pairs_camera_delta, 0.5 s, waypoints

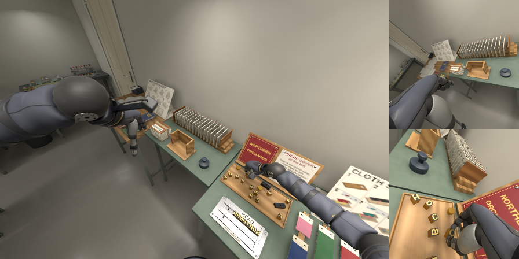R 318 269 773, 0 76 65, -27 -62 73, 6, tips 15 31 124, 16 61 125, 7 44 68, -10 40 60, -21 40 54. L -182 29 426, 0 76 64, 10 64 -76, 96, tips 15 12 123, 21 -106 124, 4 -106 125, -13 -107 122, -28 -104 102. Base. Camera 1617, 0 -76 -65

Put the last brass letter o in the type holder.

R: position x=-21 y=+45 z=-77 rotation rx=+0.0 ry=+12.8 rz=+10.9 grip=-6 thumb thumb_x=+1 thumb_y=+12 thumb_z=-3 index index_x=+2 index_y=-12 index_z=-4 middle middle_x=+0 middle_y=+0 middle_z=-5 ring ring_x=+0 ring_y=+2 ring_z=-4 little little_x=+0 little_y=+1 little_z=-3 | L: position x=+0 y=+0 z=+0
